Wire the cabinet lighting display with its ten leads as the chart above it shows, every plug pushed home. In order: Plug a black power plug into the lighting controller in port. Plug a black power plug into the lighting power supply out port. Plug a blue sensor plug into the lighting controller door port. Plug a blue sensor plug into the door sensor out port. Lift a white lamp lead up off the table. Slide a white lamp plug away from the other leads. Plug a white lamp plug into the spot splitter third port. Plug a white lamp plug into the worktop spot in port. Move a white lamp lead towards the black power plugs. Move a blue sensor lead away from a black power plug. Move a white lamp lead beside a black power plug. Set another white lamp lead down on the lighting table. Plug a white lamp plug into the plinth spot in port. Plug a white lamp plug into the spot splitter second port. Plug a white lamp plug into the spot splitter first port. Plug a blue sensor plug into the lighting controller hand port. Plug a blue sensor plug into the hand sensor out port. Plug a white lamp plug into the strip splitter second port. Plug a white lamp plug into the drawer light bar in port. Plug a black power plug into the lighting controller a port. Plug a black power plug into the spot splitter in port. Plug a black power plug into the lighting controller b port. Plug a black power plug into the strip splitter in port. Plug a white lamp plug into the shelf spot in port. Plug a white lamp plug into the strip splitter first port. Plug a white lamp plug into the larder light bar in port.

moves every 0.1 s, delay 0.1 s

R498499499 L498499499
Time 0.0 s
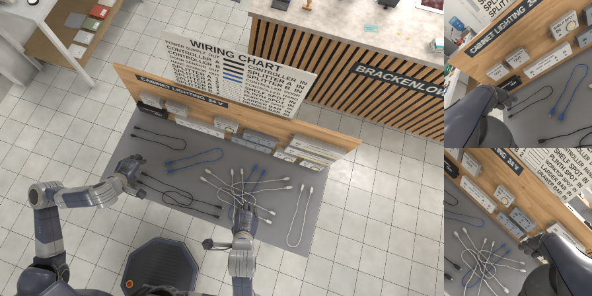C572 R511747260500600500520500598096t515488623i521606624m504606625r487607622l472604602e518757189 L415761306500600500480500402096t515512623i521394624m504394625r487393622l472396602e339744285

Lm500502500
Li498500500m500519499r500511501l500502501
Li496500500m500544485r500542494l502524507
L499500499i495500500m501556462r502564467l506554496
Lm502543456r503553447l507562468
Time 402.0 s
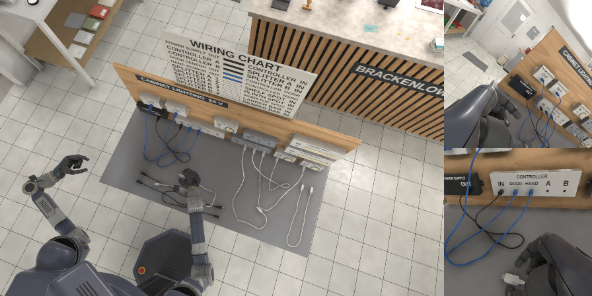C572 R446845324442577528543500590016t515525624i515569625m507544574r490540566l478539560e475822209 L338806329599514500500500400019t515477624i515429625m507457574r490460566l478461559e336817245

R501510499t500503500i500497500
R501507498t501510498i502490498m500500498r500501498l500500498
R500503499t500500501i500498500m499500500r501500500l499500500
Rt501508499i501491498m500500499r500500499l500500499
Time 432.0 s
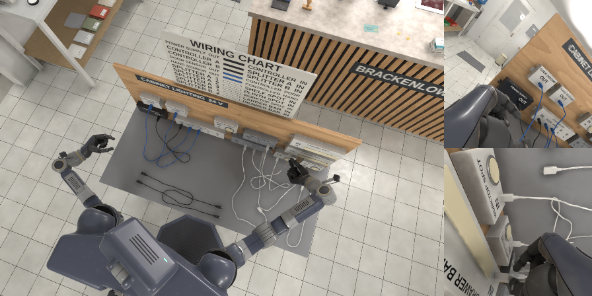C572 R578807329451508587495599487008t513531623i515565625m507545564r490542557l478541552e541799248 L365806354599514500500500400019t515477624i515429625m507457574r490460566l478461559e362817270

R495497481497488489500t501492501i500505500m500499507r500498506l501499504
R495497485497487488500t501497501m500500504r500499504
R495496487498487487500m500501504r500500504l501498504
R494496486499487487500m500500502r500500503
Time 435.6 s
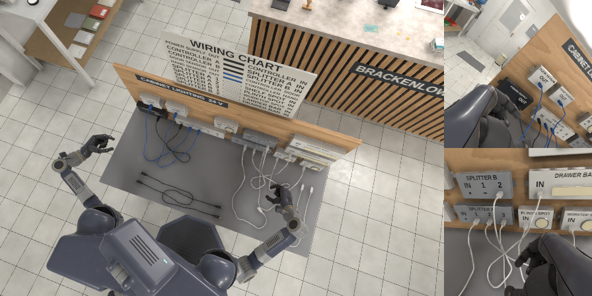C572 R553822298443577530546500589019t515523624i515570625m507544575r490540566l479539560e519819214 L365806354599514500500500400019t515477624i515429625m507457574r490460566l478461559e362817271

B497529502
B496535502
B496530501
B498517501
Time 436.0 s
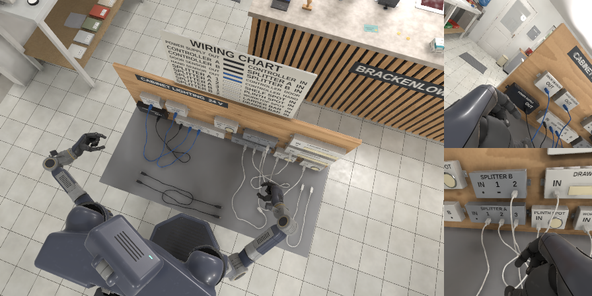C572 R538822302444577529546500589019t515523624i515570625m507544575r490540566l479539560e506819218 L350807358599513501501500400019t515477624i515429625m507457574r490460566l478461559e349817273

hold
hold
hold
hold
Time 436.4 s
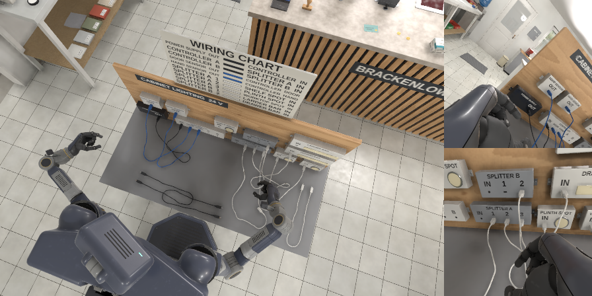C572 R540823302443576530546500589019t515523624i515570625m507544575r490540566l479539560e505818218 L352806357599514501500500400019t515477624i515429625m507457574r490460566l478461559e348817273

hold
hold
hold
hold
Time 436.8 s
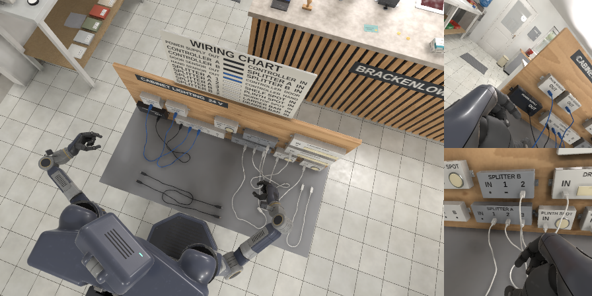C572 R538822302443577529546500589019t515523624i515570625m507544575r490540566l479539560e505819218 L349807357599514501501500400019t515477624i515429625m507457574r490460566l478461559e348817273

hold
R489498503
R474495508
R463493513
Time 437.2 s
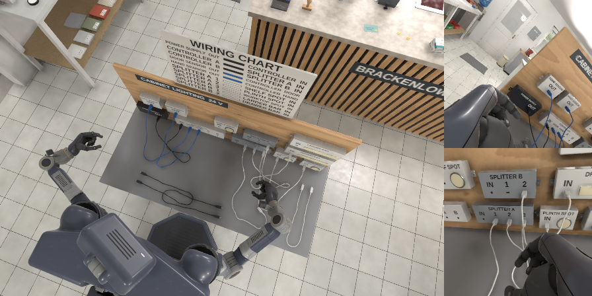C572 R534821304443577530546500589019t515523624i515570625m507544575r490540566l479539560e502820219 L350806357599514501501500400019t515477624i515429625m507457574r490460566l478461559e348817274

R457492515
R454492516
R454492516
R454492515
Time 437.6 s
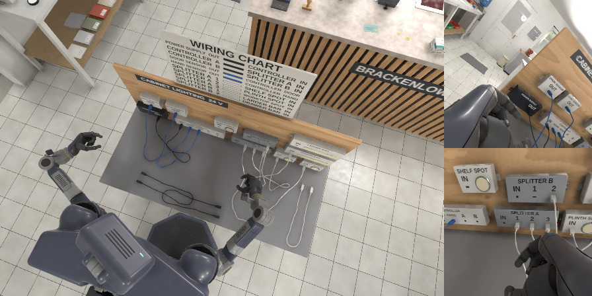C572 R514818312443577529546500589019t515523624i515570625m507544575r490540566l479539560e492823222 L350806357599514501501500400019t515477624i515429625m507457574r490460566l478461559e348817273

R454493515
R453494514
R453494513
R453496512
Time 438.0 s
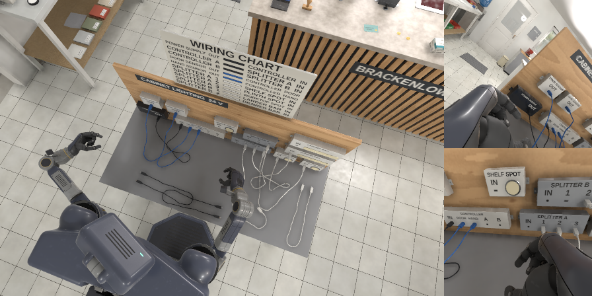C572 R493815319443577529546500589019t515523624i515570625m507544575r490540566l479539560e485824223 L350806357599514501501500400019t515477624i515429625m507457574r490460566l478461559e348817273

R453498511
R452500510
R451501508
R451503506
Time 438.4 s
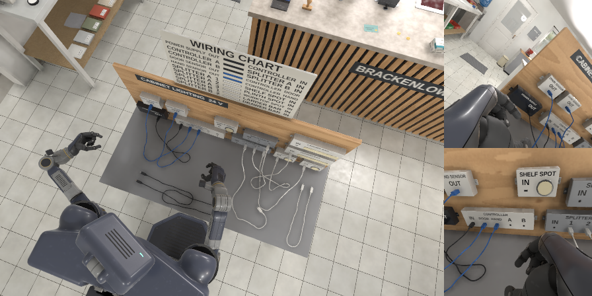C572 R472815324443577529546500589019t515523624i515570625m507544575r490540566l479539560e481824223 L350806357599514501501500400019t515477624i515429625m507457574r490460566l478461559e348817273

R452505504
R452507502
R452509501
R452511500e513500506
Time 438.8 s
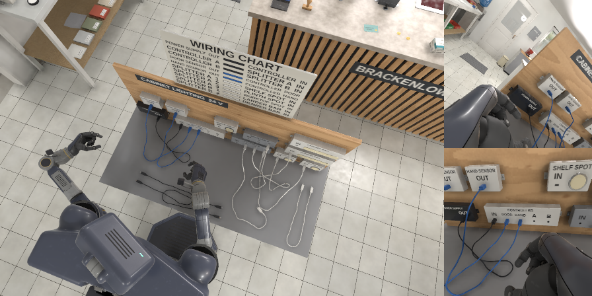C572 R450819326443577529546500589019t515523624i515570625m507544575r490540566l479539560e480824223 L350806357599514501501500400019t515477624i515429625m507457574r490460566l478461559e348817274

R453512499
R454513498
R453513497500500501500
R454514497
